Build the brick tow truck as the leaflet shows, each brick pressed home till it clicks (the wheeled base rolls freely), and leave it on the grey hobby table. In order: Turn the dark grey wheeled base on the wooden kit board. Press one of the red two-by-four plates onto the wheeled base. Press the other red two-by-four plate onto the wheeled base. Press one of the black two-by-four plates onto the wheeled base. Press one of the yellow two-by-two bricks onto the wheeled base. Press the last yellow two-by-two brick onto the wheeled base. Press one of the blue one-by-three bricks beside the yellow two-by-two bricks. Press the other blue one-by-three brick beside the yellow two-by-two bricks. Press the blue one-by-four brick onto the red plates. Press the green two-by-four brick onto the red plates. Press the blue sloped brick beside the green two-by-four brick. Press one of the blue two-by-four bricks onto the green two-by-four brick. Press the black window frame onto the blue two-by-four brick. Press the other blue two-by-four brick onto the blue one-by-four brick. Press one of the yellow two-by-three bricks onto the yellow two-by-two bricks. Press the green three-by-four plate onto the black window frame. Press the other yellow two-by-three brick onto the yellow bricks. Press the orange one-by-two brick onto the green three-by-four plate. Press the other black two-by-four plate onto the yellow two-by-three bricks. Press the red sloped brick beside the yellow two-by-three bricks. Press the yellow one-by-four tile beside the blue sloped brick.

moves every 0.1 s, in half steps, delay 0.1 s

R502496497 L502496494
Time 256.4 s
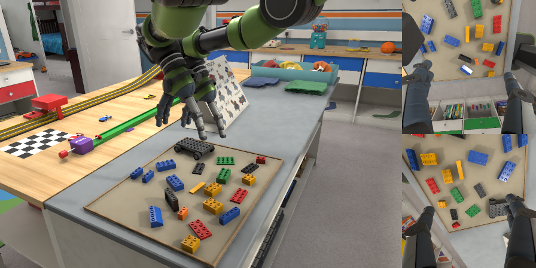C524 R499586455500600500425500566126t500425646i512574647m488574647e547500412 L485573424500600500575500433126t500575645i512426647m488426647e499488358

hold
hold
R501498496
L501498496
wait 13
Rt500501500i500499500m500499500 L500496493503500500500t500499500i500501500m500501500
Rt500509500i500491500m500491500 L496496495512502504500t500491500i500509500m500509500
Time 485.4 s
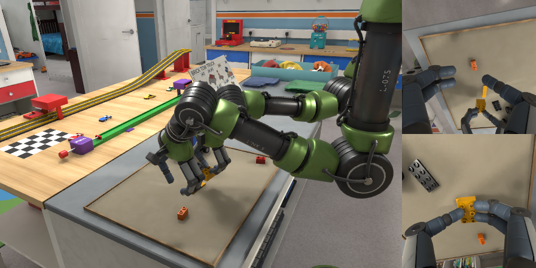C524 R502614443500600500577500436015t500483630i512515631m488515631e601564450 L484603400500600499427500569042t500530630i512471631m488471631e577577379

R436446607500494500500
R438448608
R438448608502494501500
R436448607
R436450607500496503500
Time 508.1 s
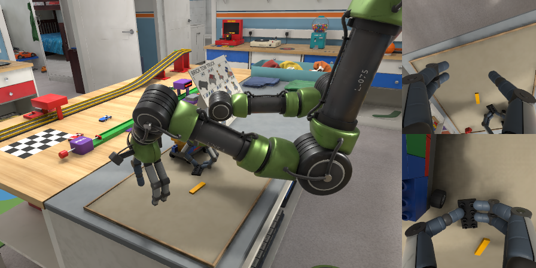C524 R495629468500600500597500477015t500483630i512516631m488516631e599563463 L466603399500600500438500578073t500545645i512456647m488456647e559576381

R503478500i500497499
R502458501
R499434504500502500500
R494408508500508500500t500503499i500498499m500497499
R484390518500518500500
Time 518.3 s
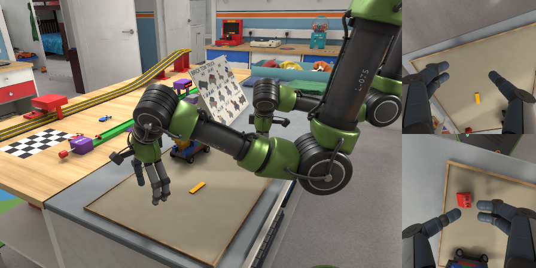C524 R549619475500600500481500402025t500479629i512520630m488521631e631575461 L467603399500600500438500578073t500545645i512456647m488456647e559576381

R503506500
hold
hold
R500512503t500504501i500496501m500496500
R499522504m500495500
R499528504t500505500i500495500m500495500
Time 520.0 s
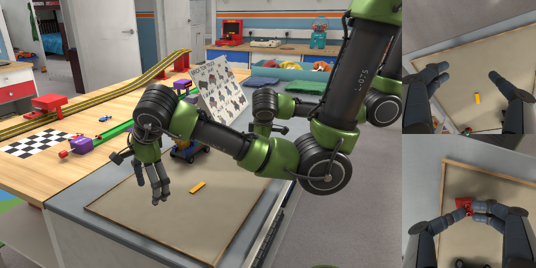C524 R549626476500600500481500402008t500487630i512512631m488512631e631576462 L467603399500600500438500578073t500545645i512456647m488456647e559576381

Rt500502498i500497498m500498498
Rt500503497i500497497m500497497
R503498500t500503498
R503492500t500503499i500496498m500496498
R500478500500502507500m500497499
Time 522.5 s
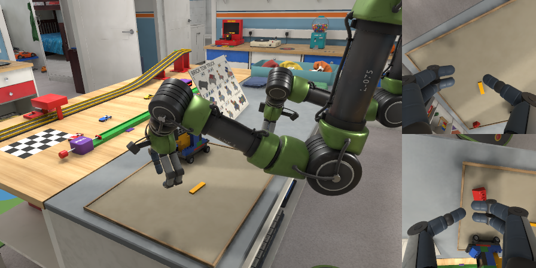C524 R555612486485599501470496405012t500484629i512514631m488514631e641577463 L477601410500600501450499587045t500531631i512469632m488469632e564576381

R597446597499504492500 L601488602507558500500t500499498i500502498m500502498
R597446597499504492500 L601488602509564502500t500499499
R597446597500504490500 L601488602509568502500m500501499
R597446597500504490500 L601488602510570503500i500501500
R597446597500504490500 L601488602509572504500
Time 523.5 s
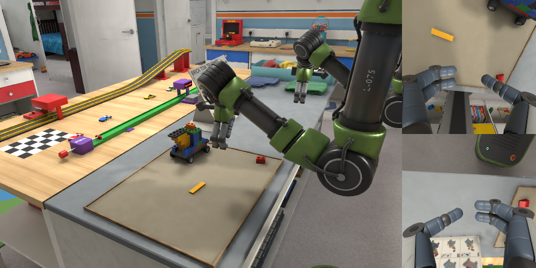C524 R595590525496600499464498407019t500481629i512517630m488517631e649577461 L517597451500599512542489590040t500529630i512472631m488472630e573577380

R583454583 L600488603512580511500
R566464565501502496500 L601488602513580512500
R541478539 L601488602513578512500
L599486601513578515500
R508494503501500498500 L601486602515576517500
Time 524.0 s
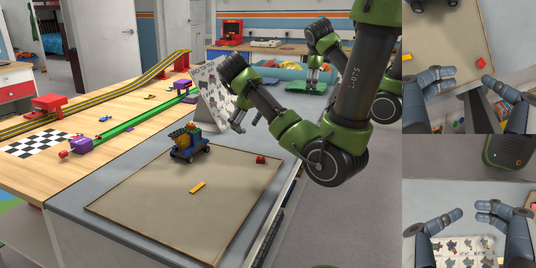C524 R609583539499600499463499407019t500481629i512517630m488517631e644577467 L537595472499598520584490553040t500529630i512472631m488472630e569577386

L601488602515572517500
L599488601517568518500
L599488601517564518500
L599486601515560517500
L601486599512558514500
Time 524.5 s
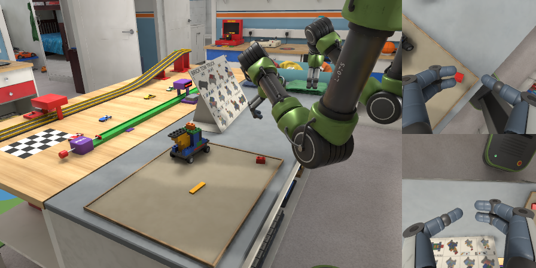C524 R609582540500600500463500407019t500481629i512517630m488517631e644577467 L557593493499595530600499506040t500529630i512472631m488472630e567575400

L599486601509552514500
L597488597506546512500
L584488584497536510500
L568490566491526508500
L541492541491516506500
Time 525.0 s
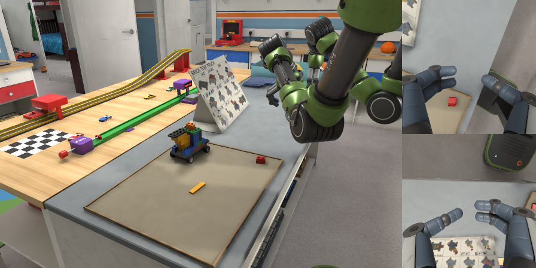C524 R609582540500600500462500407019t500481629i512517630m488517631e644577467 L576590513501595533596508473040t500529630i512472631m488472630e569569418

R500498497
hold
hold
hold
hold
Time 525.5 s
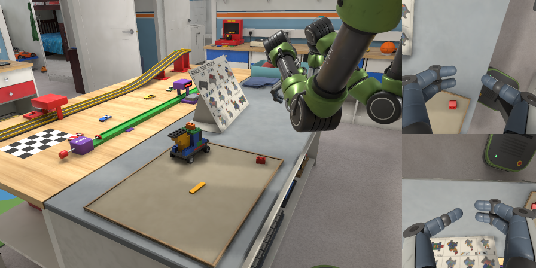C524 R609582540500600500462500407019t500481629i512517630m488517631e644577467 L580590517501596529594509468040t500529630i512472631m488472630e570565426

hold
hold
R498498496 L499500494
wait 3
L500498497
hold
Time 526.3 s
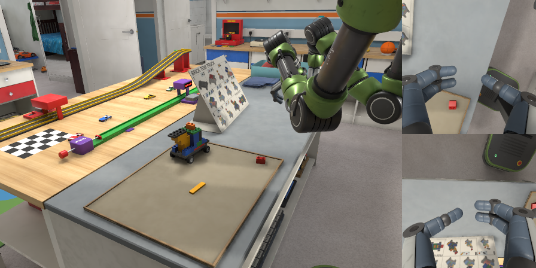C524 R609582540500600500462500407019t500481629i512517630m488517631e644577467 L580590516501596529594509468040t500529630i512472631m488472630e570565425

hold
B499504502
B497515507
B494531514
B491545520
B489554525
B489558526
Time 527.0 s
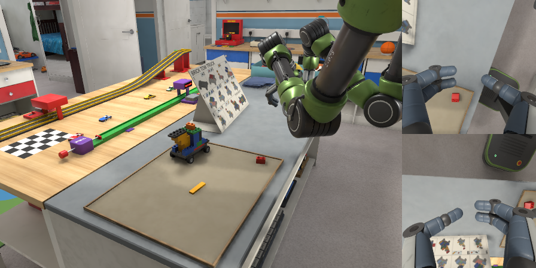C524 R599583531499600499466499406019t500481629i512517630m488517631e637577458 L571590506499596529595509471040t500529630i512472631m488472630e564566413

B489555525
R505502504 B491546521
B494531515
B497515508
hold
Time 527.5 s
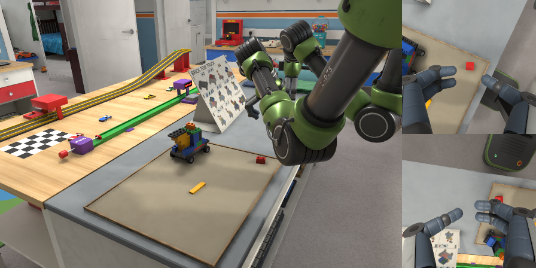C524 R576582503500600500473500404019t500481629i512517630m488517631e620577436 L550590477498595530597509479040t500529630i512472631m488472630e551565386

hold
hold
L499498494
hold
hold
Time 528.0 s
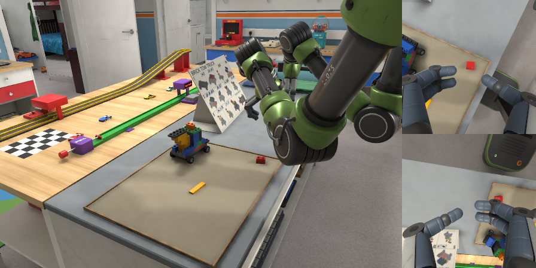C524 R576583505500600500474499404019t500481629i512517630m488517631e620577436 L550590478497596529597509479040t500529630i512472631m488472630e551565386

hold
hold
hold
hold
hold
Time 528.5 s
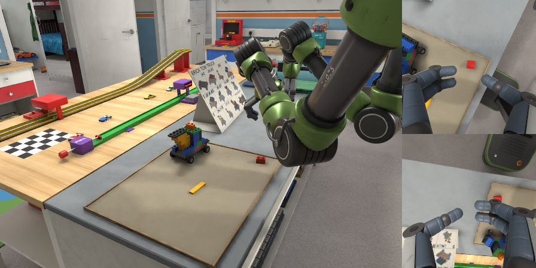C524 R576582504500600500474500404019t500481629i512517630m488517631e619577436 L550590477497596529597509479040t500529630i512472631m488472630e551565385

hold
R500502497 L500502497
R501514498e499514502 L501514498e499514502
R501530498e499532502 L501530498e499530502
R501542498e499546502 L501542498e499546502
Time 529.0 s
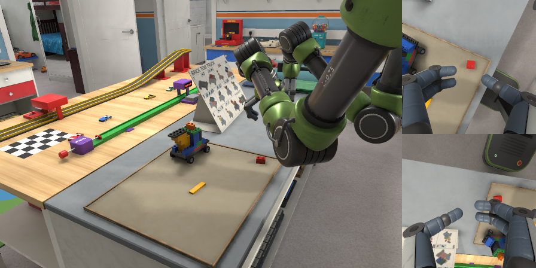C524 R576583504500600500474500404019t500481629i512517630m488517631e620577436 L550591477497596529597509479040t500529630i512472631m488472630e551566385

R500542497e498546503 L500542497e499546502
R500530497e498534503 L500530497e499534502
hold
hold
hold
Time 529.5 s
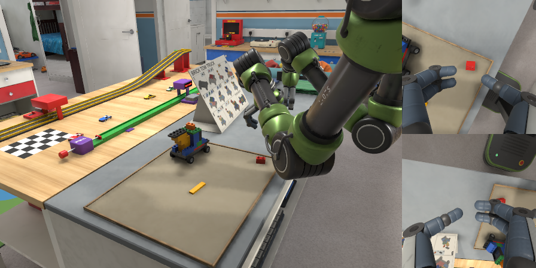C524 R576590504500600500474500404019t500481629i512517630m488517631e619585436 L550598477497596529597509479040t500529630i512472631m488472630e551573385

L501504498
L500526497
L500556497494498498500
L498588499477496497500
L497610500458494496500
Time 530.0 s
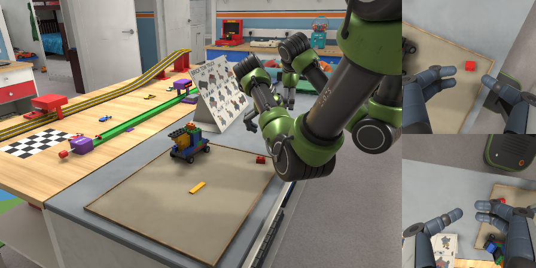C524 R576590504500600500474500404019t500481629i512517630m488517631e619585436 L550603477498596528598508479040t500529630i512472631m488472630e551574385

L499608502454496495500
L498596499458496496500
L498574499474498498500
L500558497
L500548497
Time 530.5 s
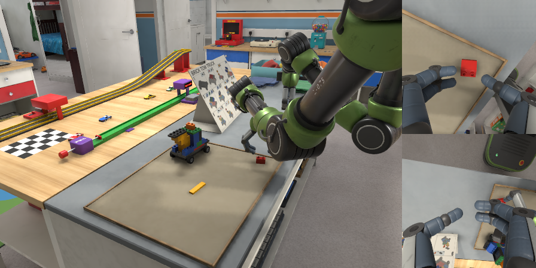C524 R576591504500600500474500404019t500481629i512517630m488517631e619585436 L549623477500600501598500481040t500529630i512472631m488472630e549567395

L500540497500500500500
L500530497
L501518498
L501508498
hold
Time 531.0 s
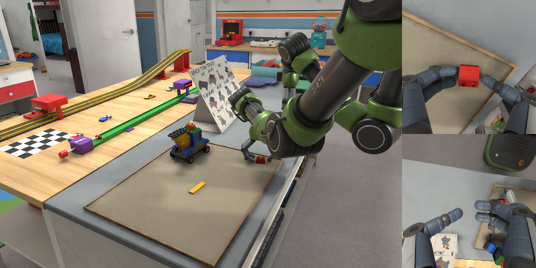C524 R576590504500600500474500404019t500481629i512517630m488517631e619585436 L549630477500600500598500481040t500529630i512472631m488472630e549566396

hold
hold
Lt500495500i500505500m500505500
hold
Lt500495500i500505500m500505500
Lt500495500i500505500m500505500
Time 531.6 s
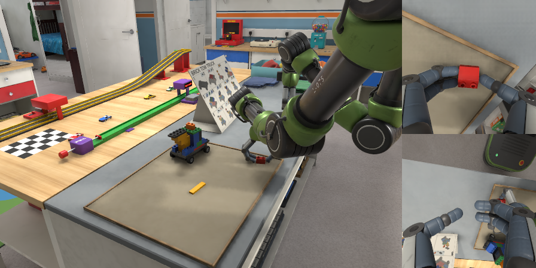C524 R576590504500600500474500404019t500481629i512517630m488517631e619585436 L549630477500600500598500481032t500525630i512476631m488475630e549566396

Lt500495500i500505500m500505500
Lt500499500i500501500m500501500
Lt500497498i500502499m500501499
Lt500496497i500503498m500502498
L500496497
L500490497t500495498i500504498m500504499
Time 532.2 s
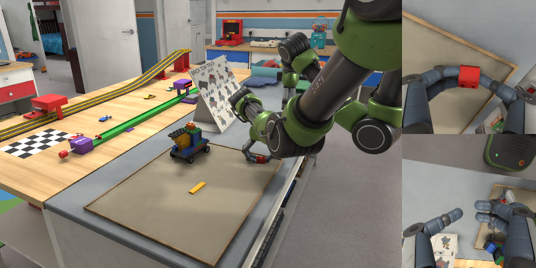C524 R576590504500600500474500404019t500481629i512517630m488517631e619585436 L549630477500600500598500481028t500522629i512478631m488477630e549566396

L495478496509504502500
L486466495523512503500
L468456493543530510500
L446450492558554519500
L432452491565574534500
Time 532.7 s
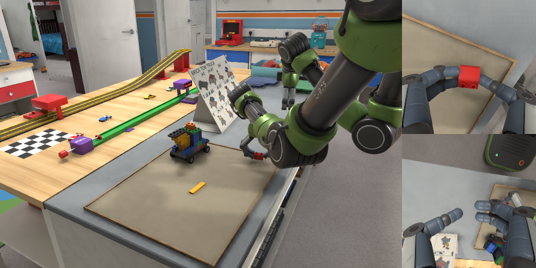C524 R576590504500600500474500404019t500481629i512517630m488517631e619585436 L546625477498599515596506473027t500522629i512478630m488477631e549570391

L424456490562584547500
L426460492552590560500
L426462494540592570500
L428464496522592577500
L430464497507592580500
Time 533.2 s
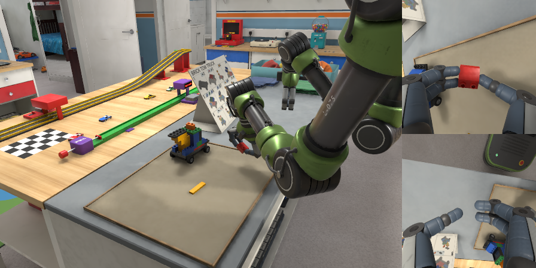C524 R576590504500600500474500404019t500481629i512517630m488517631e619585436 L531616477487582556555552435027t500522629i512478630m488477631e551577377

L431464498489592580500
L432464501475592576500
L433464502460592570500
L435464503448592561500
L436464504438592551500
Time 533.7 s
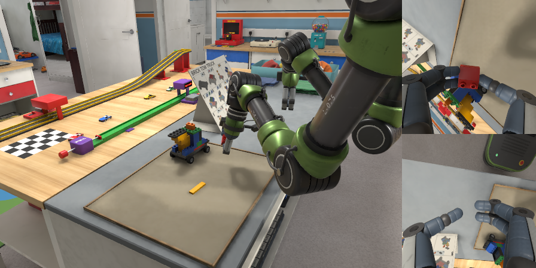C524 R576590504500600500474500404019t500481629i512517630m488517631e619585436 L516609477483580557476552418027t500522629i512478630m488477631e551577378

L436464504433594539500
L436464504431598528500
L435466503434602520500
L432464501440608512500
L428464498448612508500
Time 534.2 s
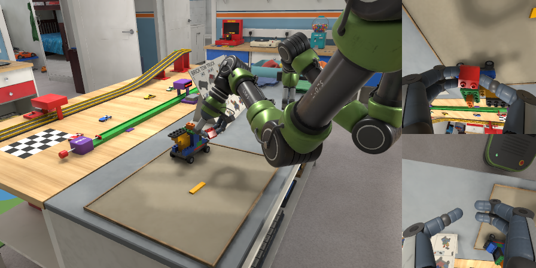C524 R576590504500600500474500404019t500481629i512517630m488517631e619585436 L503603478491596525417507444027t500522629i512478630m488478631e547569392

L423460499458616506500
L418458498468618503500
L407456500477620500500
L394456497486620499500
L398470498493604500500
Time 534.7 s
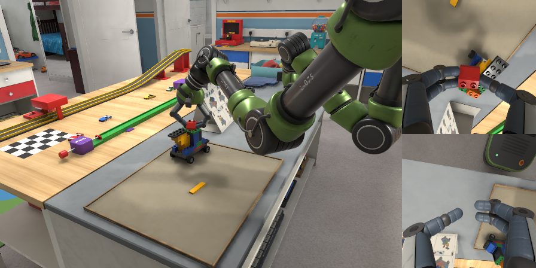C524 R576590504500600500474500404019t500481629i512517630m488517631e619585436 L487595478500600502402500522027t500522629i512478630m488477631e538564396

L420496497499572502500
L452516496500540503500
L478522496
L494516498
L500508497
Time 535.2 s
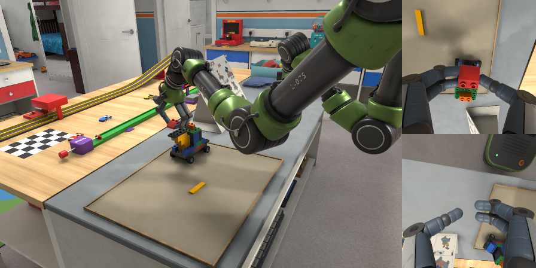C524 R576590504500600500474500404019t500481629i512517630m488517631e619585436 L474596478500600500420500559027t500522629i512478630m488477631e530562395

hold
hold
hold
L501510498501498498500
L502522497500496497500
L502526497
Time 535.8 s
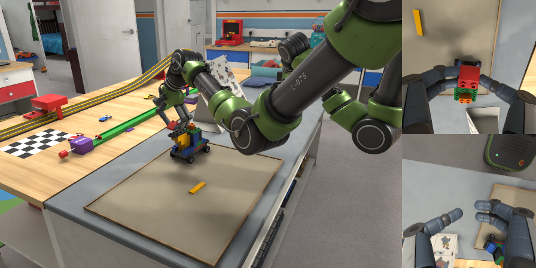C524 R576590504500600500474500404019t500481629i512517630m488517631e619585436 L474597478500600500419500559027t500522629i512478630m488477631e530562395

L502520497
L501510498
L501504498
L500502497
L500502497
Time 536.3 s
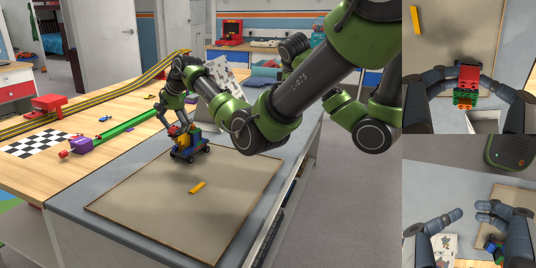C524 R576590504500600500474500404019t500481629i512517630m488517631e619585436 L475601478501600499419501558027t500522629i512478630m488477631e530562394

Lt500496499m500504498
hold
hold
Lt500497499i500503499m500503499
L501498498t500499500i500501500m500501500
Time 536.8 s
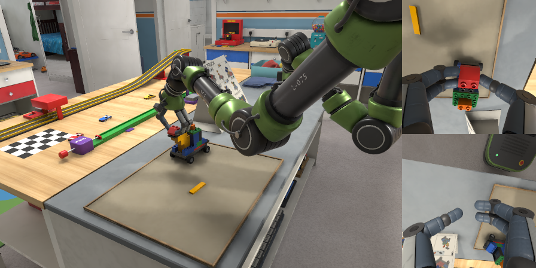C524 R576590504500600500474500404019t500481629i512517630m488517631e619585436 L474601478501600500419501558027t500522629i512478630m488478630e530562394

L501494498t500501500i500499500m500499500
L501486498t500502500i500498500m500498500
L501470498t500503500i500496500m500496500
L501452496t500505500i500495500m500495500
L501438496m500497500
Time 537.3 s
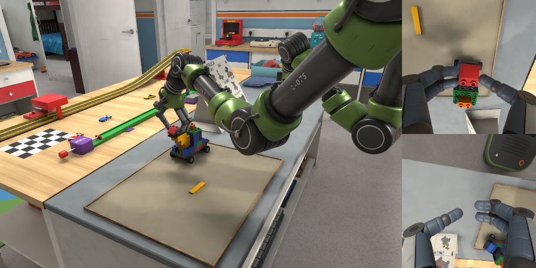C524 R576590504500600500474500404019t500481629i512517630m488517631e619585436 L474599478501600499419501558034t500525630i512475631m488475630e530562395

L501436496
L501454498
L501474498
L501490498
hold
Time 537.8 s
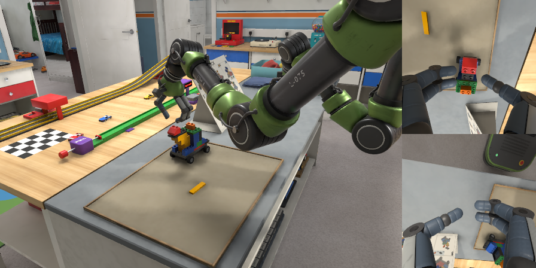C524 R576590504500600500474500404019t500481629i512517630m488517631e619585436 L475589478501600500419501558040t500529630i512472631m488472630e529560396

hold
Lm500499500
Lt500506506i500495506m500494506
Lt500521514i500481514m500480514
Lt500536516i500465516m500465516
Lt500535509i500462509m500463509
Lt500521502i500475502
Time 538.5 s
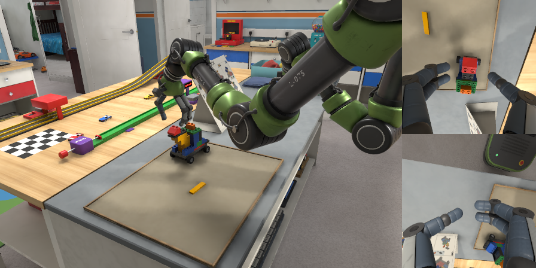C524 R576590504500600500474500404019t500481629i512517630m488517631e619585436 L475589478501600500419501558081t500550644i512452645m488452645e529560396

Lt500512499i500489499m500488499
Lt500506499
Lm500499500
L500500497503498500500t500496500i500504500m500505500
L496502492513484492500t500488500i500512500m500512500
